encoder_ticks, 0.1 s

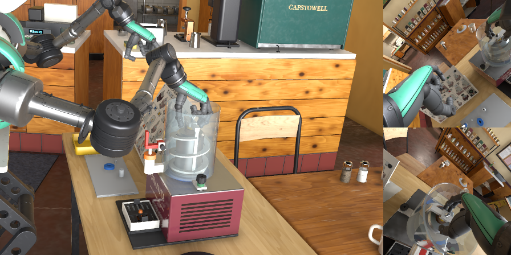R joints 75 26 -66 95 -138 89 -121, 558 -37 318, 0 0 -100, 100 1 0, 42, tips 15 18 125, 24 75 126, 7 76 126, -10 40 66, -21 39 59. L joints 56 54 -24 116 63 -98 28, 477 247 421, 0 0 -100, -98 18 0, 29, tips 16 -16 107, 16 -78 108, 6 -44 74, -10 -40 66, -22 -39 60. Torso joints 334. Base. Camera 117 -1238 790, 32 88 -36, 95 -32 8
2900,2341,1298,3132,480,3057,668,42,15,18,125,24,75,126,7,76,126,-10,40,66,-21,39,59,2685,2661,1774,3369,2762,932,2369,29,16,-16,107,16,-78,108,6,-44,74,-10,-40,66,-22,-39,60,334,0,0,2048

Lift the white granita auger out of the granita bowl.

2900,2341,1298,3132,480,3057,668,35,15,22,125,23,71,126,7,71,126,-10,40,66,-21,40,59,2685,2661,1774,3369,2762,932,2369,30,16,-16,107,16,-78,108,6,-43,74,-10,-40,67,-21,-39,60,334,0,0,2048
